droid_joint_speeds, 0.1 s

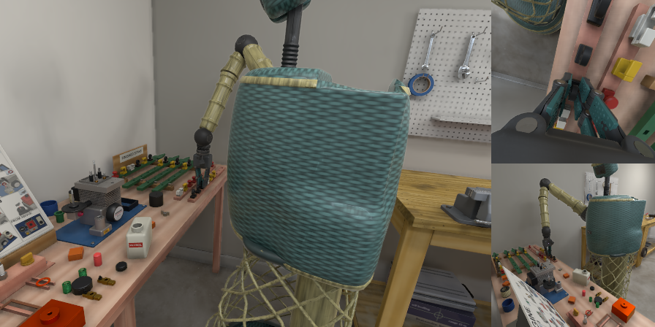R joints 136 33 9 135 -93 -30 -27, 496 -283 42, 0 0 -100, 98 21 0, 16. Torso joints 654. Base. Camera -151 749 529, 36 -88 -29, -91 -40 7

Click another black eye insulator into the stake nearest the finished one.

[0.00, 0.00, 0.00, 0.00, 0.00, 0.00, 0.00, 1.00, 0.000, 0.000, 0.000, 0.00]
